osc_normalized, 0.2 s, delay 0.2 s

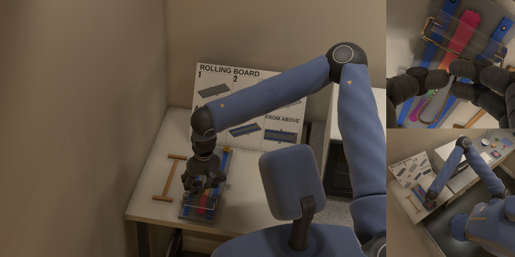R 667 123 71, 18 -3 -98, -6 100 -4, 0, tips 0 -13 159, 15 7 159, -15 11 161. Base. Camera -790 327 1527, 77 -9 -63, -12 -99 0

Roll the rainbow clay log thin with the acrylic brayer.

[-0.010, 0.009, -0.013, -0.053, -0.105, -0.022, 1.00, 0.000, 0.000, 0.000, 0.000, 0.000, 0.000, 0.000, 0.000, 0.000, 0.000, 0.000, 0.000]
